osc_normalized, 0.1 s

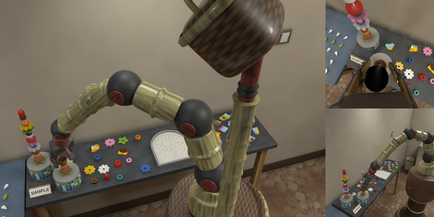R 731 -104 916, 32 -18 -93, -49 -87 0, 58. Base. Camera -21 705 2047, 24 -73 -64, -95 -30 -1

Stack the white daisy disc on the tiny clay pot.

[-0.087, 0.045, 0.035, 0.000, 0.001, -0.034, -0.01, 0.000, 0.000, 0.000]
